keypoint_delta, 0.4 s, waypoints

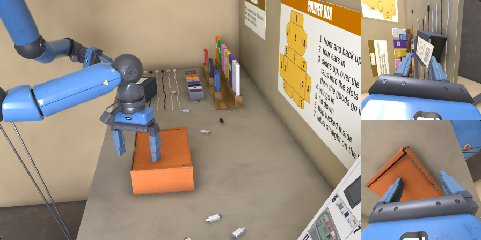R -139 477 904, 1 100 0, -92 1 40, 94. L -308 439 1572, 85 40 -34, -36 92 17, 46. Base. Camera 557, -2 40 92, 100 6 0

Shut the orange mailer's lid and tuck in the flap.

R501503499501502500492499504 L497527504499501503501501505 B500500500
